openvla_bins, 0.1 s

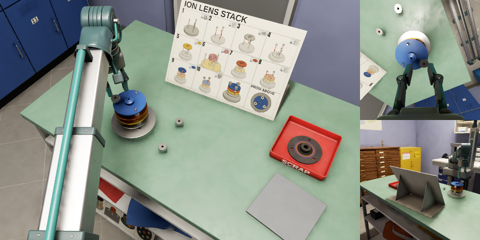R -186 -94 932, 3 62 78, -90 35 -25, 36. Camera 845, -3 -62 -78

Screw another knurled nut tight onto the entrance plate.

141 127 125 127 107 102 97
